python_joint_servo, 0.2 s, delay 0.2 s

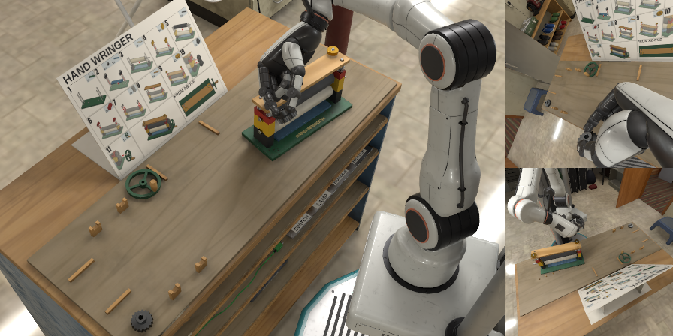R joints 46 11 100 0 119 -56, 439 -124 264, -34 86 -38, 80 5 -60, 5, tips 21 49 176, 22 87 178, 9 64 89, -15 61 79, -31 60 72. Torso joints 410. Camera 212 754 1172, 20 -59 -78, -94 -33 1
arm.servo_j([0.803, 0.189, 1.744, 0.008, 2.075, -0.975])
arm.gripper.move(0.005)
arm.move_thumb(0.021, 0.049, 0.176)
arm.move_index(0.022, 0.087, 0.178)
arm.move_middle(0.009, 0.064, 0.089)
arm.move_ring(-0.015, 0.061, 0.079)
arm.move_little(-0.031, 0.060, 0.072)
torso.move(0.410)

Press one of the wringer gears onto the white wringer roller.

arm.servo_j([0.916, 0.192, 1.707, -0.163, 2.208, -0.834])
arm.gripper.move(0.000)
arm.move_thumb(0.020, 0.060, 0.173)
arm.move_index(0.024, 0.073, 0.174)
arm.move_ring(-0.015, 0.062, 0.079)
arm.move_little(-0.030, 0.059, 0.073)
